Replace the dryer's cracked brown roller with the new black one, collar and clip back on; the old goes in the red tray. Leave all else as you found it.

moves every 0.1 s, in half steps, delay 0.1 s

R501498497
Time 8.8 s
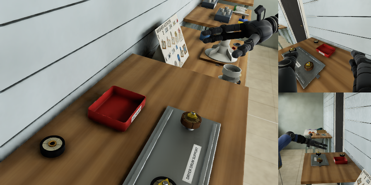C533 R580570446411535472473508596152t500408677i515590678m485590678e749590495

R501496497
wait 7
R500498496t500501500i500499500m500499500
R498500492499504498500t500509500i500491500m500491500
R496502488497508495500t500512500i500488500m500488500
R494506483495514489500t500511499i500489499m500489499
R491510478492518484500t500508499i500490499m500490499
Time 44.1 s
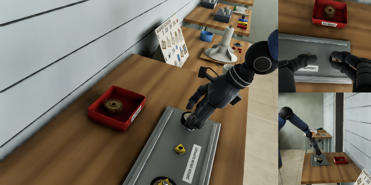C533 R553610392463590522536493593035t500470658i515527660m485527660e660490440

R484504459481502467500t500502500i500499500m500499500e452518480
R485506461481504467500i500500501e448522481
R487512466479504468500e446530487
R487520471480504470500
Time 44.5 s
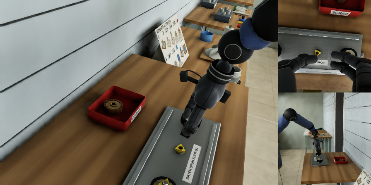C533 R550612383486599509537497593033t500471659i515526660m485527660e650493436

R488538472486504478500
R490552471494502488500
R495552478
R498538487
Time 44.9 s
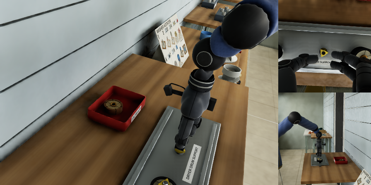C533 R548621378500600500539500592032t500472659i515527660m485527660e639500434

R500518496
R501504497
R501498497
hold
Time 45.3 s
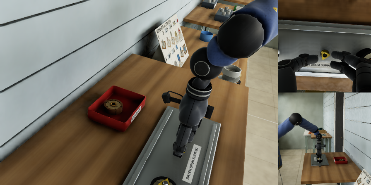C533 R548625377500600500539500592032t500472659i515527660m485527660e636503434

hold
R499500498500496500500
R499502498500490500500
R499506498500484500500
R501508497500480500500
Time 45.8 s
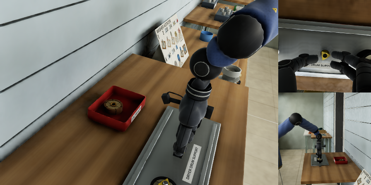C533 R548626377500600500534500594032t500472659i515527660m485527660e636503434

R501512497500484500500
R499516498500488500500
R499520498
R501520497t500503500i500495500m500496500
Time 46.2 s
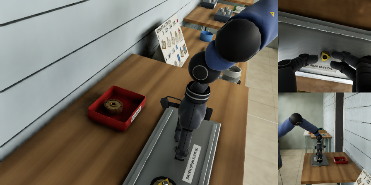C533 R548628377500600500525500597032t500472659i515527660m485527660e635504434

R501514497t500509500m500495500
R501506497t500504500i500494500m500495500
Rt500503500i500495500m500495500
Rt500502500i500496500m500495500
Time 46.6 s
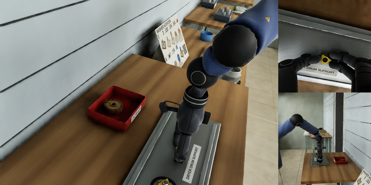C533 R548631378500600500524500597022t500478659i515522660m485522660e634505435

hold
Rt500501499i500497499m500498499
R501500497t500509494i500491495m500492495
R501492497t500516490i500485492m500486492
R501478497
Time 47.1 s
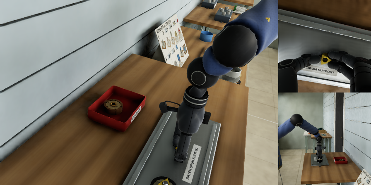C533 R548631378500600500524500597019t500478658i515519660m485519660e634506435

R501458497t500518490i500484492m500485492
R503440501t500517491i500484493m500485493e521468489
R510422520500502500500t500516491i500485493m500486493
R519416542500506500500t500514492i500486493m500487494
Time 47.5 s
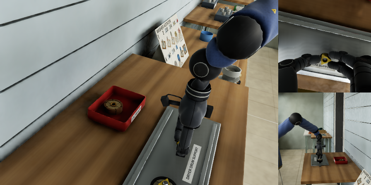C533 R548624378500600500524500597018t500478659i515519660m485519660e637501433

R529438571500512500500t500513493i500488494m500489494
R536470589500516500500t500511494i500489495m500490495
R539492595499516498500t500510494i500490495m500491495
R537498587501514497500t500509495m500491496e549504543
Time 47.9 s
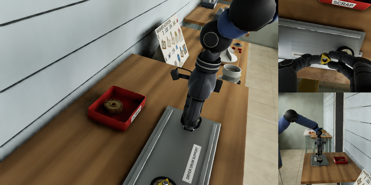C533 R553612391499600500531501595018t500478659i515519661m485519660e650496440

R527498562502510499500i500491495m500492496e536500527
R517498538502506499500i500491496
R509498518t500508496
R503498505
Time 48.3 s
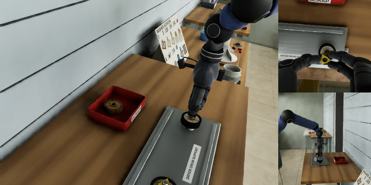C533 R560612405500600499538501592018t500478659i515519661m485519661e659496447

hold
hold
R501506497t500508496i500492496m500494497
R500516500
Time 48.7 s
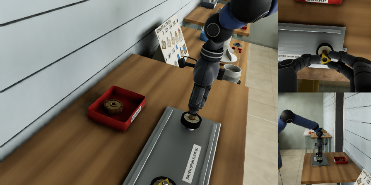C533 R560612407500600500539500592018t500478659i515519661m485518660e659496447

R500522500t500507496i500493496
R501520497
R501520497
R501520497
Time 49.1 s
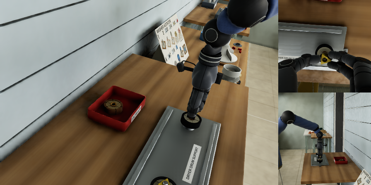C533 R560616407500600500539500592018t500478659i515519660m485518660e658498448

R501520497t500508496
R501516497t500509495i500493497
R501508497501500502500
hold
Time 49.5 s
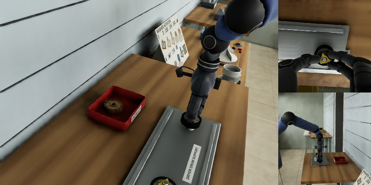C533 R560621407500600500539500592018t500477659i515518660m485518660e657501450

hold
Rt500507497i500494498m500495498
R499498498500502500500t500502499i500498499m500498499
R498494496500510500500t500499500i500501500m500501500
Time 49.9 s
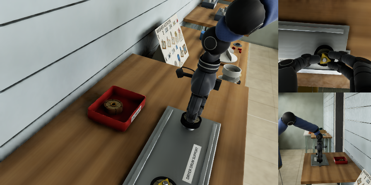C533 R560621407500600500539500592018t500478659i515519660m485518660e657501450

R500492496500518500500t500497500i500502500m500502500
R500490496500522500500t500496500i500504500m500504500
R500490496502522499500t500493500i500509500m500508500
R500494496502514499500i500508500m500509500
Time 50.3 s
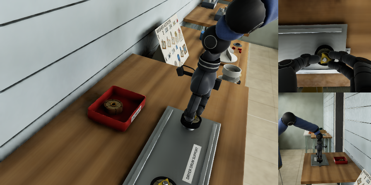C533 R560620407499600500548501588022t500475659i515520660m485520660e657501451

Ri500506500m500506500
hold
Rt500509500i500495500m500495500
Rt500508500
